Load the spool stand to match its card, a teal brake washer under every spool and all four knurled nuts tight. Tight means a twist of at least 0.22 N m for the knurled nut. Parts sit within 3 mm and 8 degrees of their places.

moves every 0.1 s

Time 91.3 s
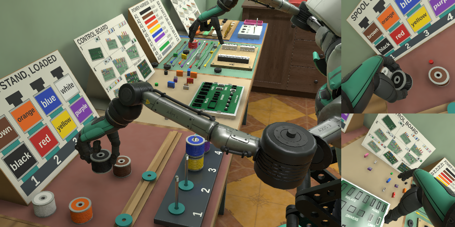C529 R533604591500600500404500529096t515488623i523606624m506606625r490540567l479539560e632586609 L458632436498600498597502477044t515485624i524426625m507425626r490459558l479460553e553596384

L547480480r499499498l500499499
L547479480501502499500
L547479479501502499500
L547480479500502498500t500486498r500499499l500499499
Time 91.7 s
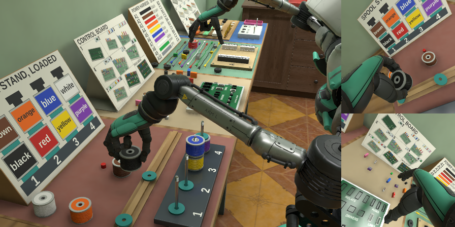C529 R533604591500600500404500529096t515488623i523606624m506606625r490540567l479539560e632586609 L478624427497600498597502474044t515485624i524426625m507425626r490459557l478459552e568594370

L547484479500502498500
L547489479500502499500
L544493481500502499500
L538496484e538500488
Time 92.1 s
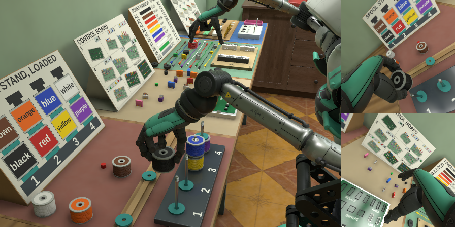C529 R533604591500600500404500529096t515488623i523606624m506606625r490540567l479539560e632586609 L497619418498600498596502472044t515485624i524426625m507425626r490458556l478459551e587592361

L523498490e522503494
hold
hold
hold
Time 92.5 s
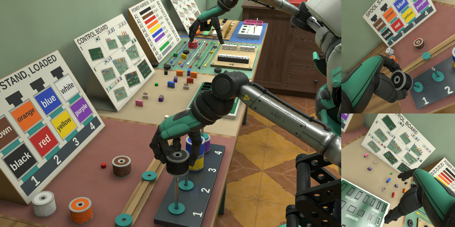C529 R533604591500600500404500529096t515488623i523606624m506606625r490540567l479539560e632586609 L503619415499600498596501471044t515485624i524426625m507425626r490458556l478459551e593593360

L500505500
L500510500
L500511500
L500508500
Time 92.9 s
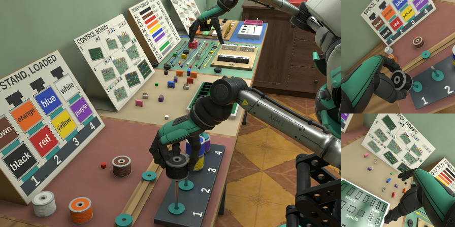C529 R533604591500600500404500529096t515488623i523606624m506606625r490540567l479539560e632586609 L503622415499600498596500471044t515485624i524426625m507425626r490458556l478459551e593593360

L500505500
L500504500
L501506500
L501509500
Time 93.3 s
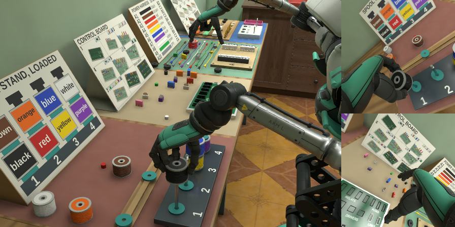C529 R533604591500600500404500529096t515488623i523606624m506606625r490540567l479539560e632586609 L503625415499600498596500471044t515485624i524426625m507425626r490458556l478459551e594593359

L500516500
L500524500
L500529500
L500529500t502486498m499509497r500499500
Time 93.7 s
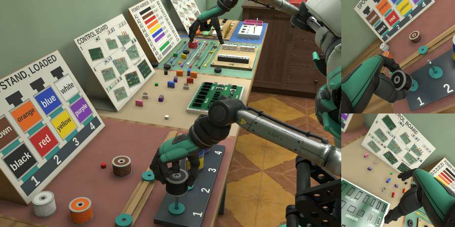C529 R533604591500600500404500529096t515488623i523606624m506606625r490540567l479539560e632586609 L503635415499600498596500471044t515485624i524426625m507425626r490458556l478459551e595593359

L501529500
L501528500
L500520500
L500512500
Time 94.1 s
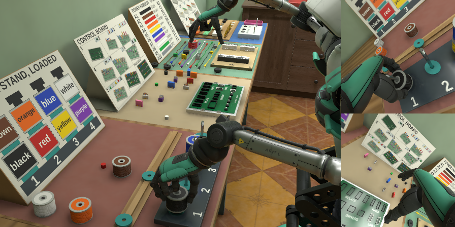C529 R533604591500600500404500529096t515488623i523606624m506606625r490540567l479539560e632586609 L503646416499600498596500471044t516485624i524426625m506426625r490457556l478459551e595593359

L501505500
hold
Lt499486498i500506499
hold
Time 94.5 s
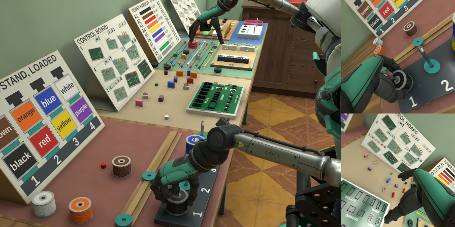C529 R533604591500600500404500529096t515488623i523606624m506606625r490540567l479539560e632586609 L503647416499600498596501471044t516485624i524426625m506426625r490457556l478459551e595593359

L500500500t499489499i500504500m500506499
L500500500500501500500t500496500i499501500m500502500
L500500500500502500500t501500500i500499500m500499500
L500500500500501500500t501501500i500499500
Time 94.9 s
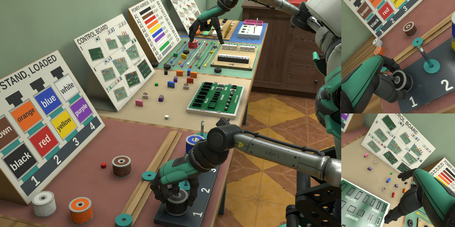C529 R533604591500600500404500529096t515488623i523606624m506606625r490540567l479539560e632586609 L503647416499600498595501470046t515487625i524425625m506425625r490457556l478459551e595593359

L500497500500499500500t501502500i500498500m500498500
L500486500t500502500i500497500m500498500
L500473500500499500500t500505500i500493500m500493500r500501501l500501501
L500460500t499505500i500492500m500492500r500502504l500501504
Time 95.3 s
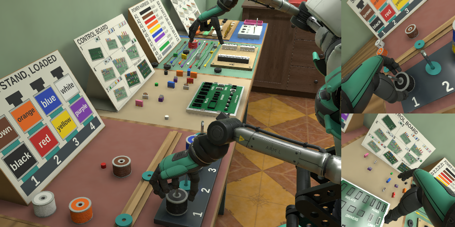C529 R533604591500600500404500529096t515488623i523606624m506606625r490540567l479539560e632586609 L503642416499600498596501471053t516490625i524421626m506422625r490457556l478459551e596592359

L498453500t499503500r500501503l500501503e495504500
L486458496t499500500r500501506l501501506
L472469492t500499500r500501505l501501504
L459486489r500501505l501501504
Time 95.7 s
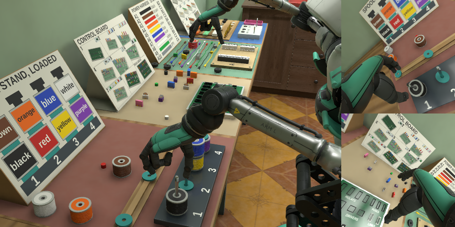C529 R533603591500600500404500529096t515488623i523606624m506606625r490540567l479539560e632586609 L497625414499600498596501471061t515492625i524415625m506416625r490459563l479461558e589593361

L453503486r500500502
L457522487r500500502
L464535489
L471538490
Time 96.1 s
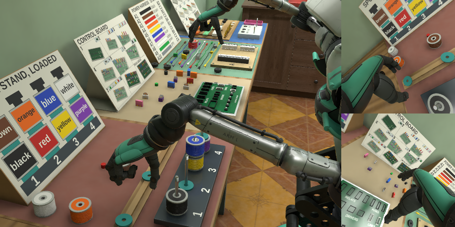C529 R533604591500600500404500529096t515488623i523606624m506606625r490540567l479539560e632586609 L479632409500600498596499471061t515492625i524415625m506416625r490460566l479461559e577594365

L477533492
L487521495
L496508498
hold
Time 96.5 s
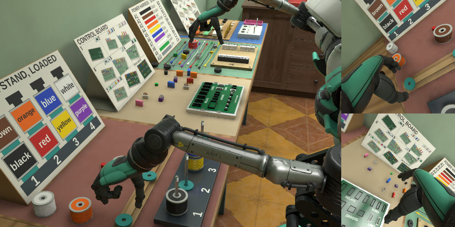C529 R533604591500600500404500529096t515488623i523606624m506606625r490540567l479539560e632586609 L472641407500600498596500471061t515492625i524415625m506416625r490460566l479461559e573596367

hold
hold
L500511500500501500500t500498500i500503500m500503500
L500521501t500495500i500505500m500505500
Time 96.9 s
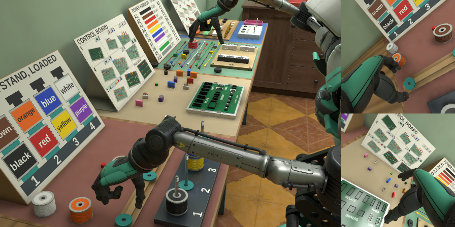C529 R533604591500600500404500529096t515488623i523606624m506606625r490540567l479539560e632586609 L472642407499600498596500471060t515491625i524416625m506416625r490460566l479461559e574596367

L500527500
L500528500t500496500i500505500m501505500
L501522500t500496500i500505500m501505500
L501514500t500496500i500505500m500505500
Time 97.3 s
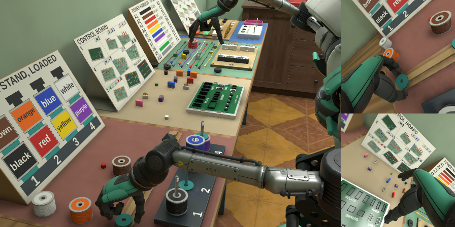C529 R533604591500600500404500529096t515488623i523606624m506606625r490540567l479539560e632586609 L472653407499600498595500470048t515486625i524423626m507423625r490460566l479461559e573598367

L501507499t500496500i500505500m500505500
Lt500496500i500505500m500505500
Lt500496500i500505500m500505500
L500499500t500495500i500506500m500505500
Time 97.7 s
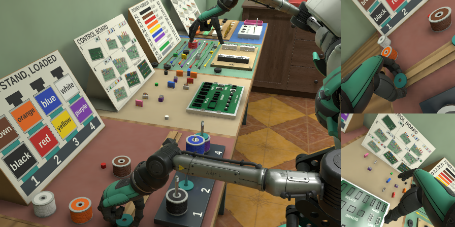C529 R533604591500600500404500529096t515488623i523606624m506606625r490540567l479539560e632586609 L472655407499600498595500470037t516481625i524429626m506429625r490460566l479461559e573598367

Lt499495500i500506500m500505500
L500497500t500498500i500501500m500501500
L500486500t500493499i499502499m500502499r500500499l500500499
L502472501t501487497i499504498m500504498r500500497l500500498
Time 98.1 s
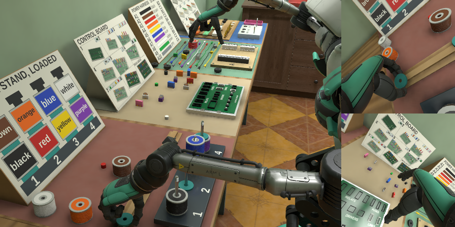C529 R533604591500600500404500529096t515488623i523606624m506606625r490540567l479539560e632586609 L472653407499600498595500470035t515480625i524431626m507431626r490460566l479461559e573598367

L509460503t501485497i499506499m500506498l501500497
L518454506t501487497i499507499r500500497
L527453508t501487497i499509498m499508497r500500497l501499497
L533456509m499508498r500500497
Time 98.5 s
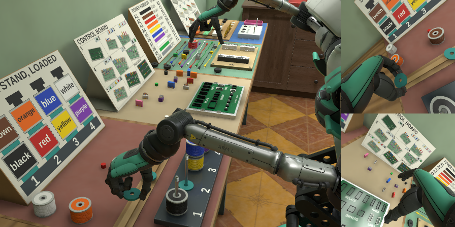C529 R533604591500600500404500529096t515488623i523606624m506606625r490540567l479539560e632586609 L479635409499600498596501470032t515479624i524431626m506431625r490460562l479461556e579595364

L539463511m500507498r500500497l500500498
L543472513t501486497i499507498r500500497l500500498
L544484513e527499491
L540493511e525502493
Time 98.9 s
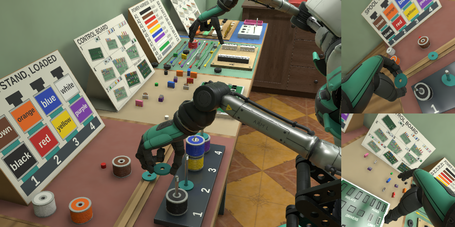C529 R533604591500600500404500529096t515488623i523606624m506606625r490540567l479539560e632586609 L497623414498600498596501471032t515479624i523432625m506432625r491460559l479460553e590593360

L525498507r499499498l500499498
hold
L501501501
Lr500498499l500499499
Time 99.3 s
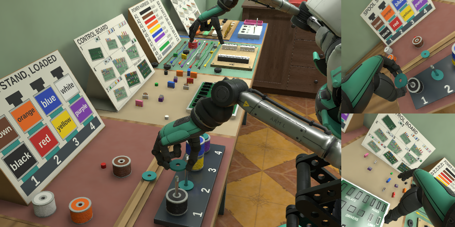C529 R533604591500600500404500529096t515488623i523606624m506606625r490540567l479539560e632586609 L503622415499600498596501471032t515479624i523431625m506432625r490459557l479459551e594593360

hold
hold
L501499500
L501499500
hold
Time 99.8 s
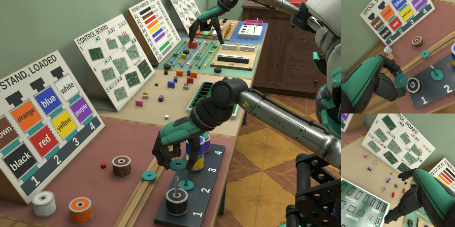C529 R533604591500600500404500529096t515488623i523606624m506606625r490540567l479539560e632586609 L503622415499600498596500470032t515479624i523431625m506432625r490458556l478459551e594593360

hold
L499509500
L498518499
L499516499
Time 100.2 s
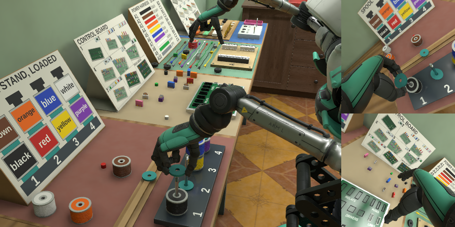C529 R533604591500600500404500529096t515488623i523606624m506606625r490540567l479539560e632586609 L503627415499600498596500470032t515479624i523431625m506432625r490458556l478459551e594593359

L500510500
L501505500
L500504500
L500503500
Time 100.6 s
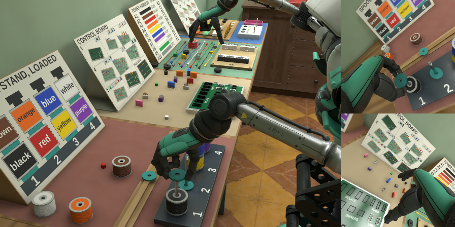C529 R533604591500600500404500529096t515488623i523606624m506606625r490540567l479539560e632586609 L503629415499600498595500470032t515479624i523431625m506432625r490458556l478459551e595593359

L500503500
hold
hold
hold
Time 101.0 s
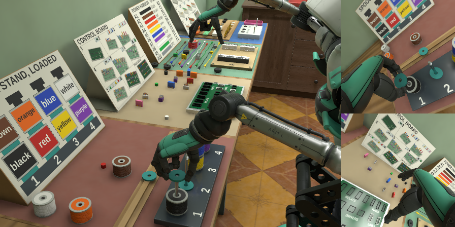C529 R533604591500600500404500529096t515488623i523606624m506606625r490540567l479539560e632586609 L503630415499600498596500470032t515479624i523431625m506432625r490458556l478459551e595593359

L500498499
L500495499
hold
hold
